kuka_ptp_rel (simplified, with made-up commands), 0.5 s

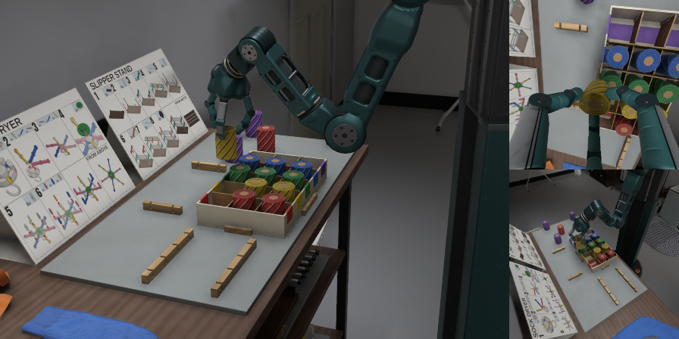R joints 9 14 126 -25 -95 -160, 469 -124 186, 13 -12 -98, -74 65 -18, 40, tips 0 -29 152, 25 15 152, -24 14 151. Torso joints 688. Base. Camera 341 1418 729, 4 -92 -39, -100 -3 -2

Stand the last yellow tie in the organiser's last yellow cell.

PTP_REL {A1 -10.40, A2 -6.20, A3 -0.92, A4 -5.07, A5 3.88, A6 8.41}
GRIP(25.3)
SET_middle({middle_x -0.5, middle_y -1.3, middle_z -0.1})
